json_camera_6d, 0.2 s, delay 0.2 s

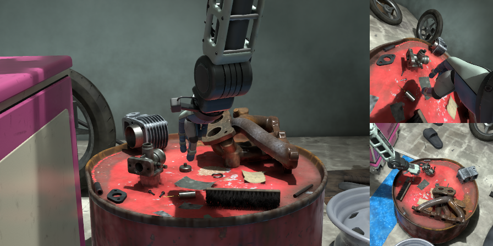R 4 59 976, -9 94 33, -31 -34 89, 17, tips 12 19 104, 13 60 105, 6 37 63, -8 34 55, -18 33 50. Camera 678, -3 -97 -25
{"arm": {"position": [0.004, 0.059, 0.976], "rotation": [-0.946, 0.022, -0.323, -0.311, -0.337, 0.888], "gripper": 0.017, "thumb": [0.012, 0.019, 0.104], "index": [0.013, 0.060, 0.105], "middle": [0.006, 0.037, 0.063], "ring": [-0.008, 0.034, 0.055], "little": [-0.018, 0.033, 0.050]}}

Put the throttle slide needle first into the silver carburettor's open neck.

{"arm": {"position": [0.012, 0.101, 0.974], "rotation": [-0.946, -0.210, -0.247, -0.187, -0.271, 0.944], "gripper": 0.018, "thumb": [0.012, 0.018, 0.104], "index": [0.013, 0.061, 0.106], "middle": [0.006, 0.037, 0.063], "ring": [-0.008, 0.034, 0.056], "little": [-0.017, 0.033, 0.049]}}
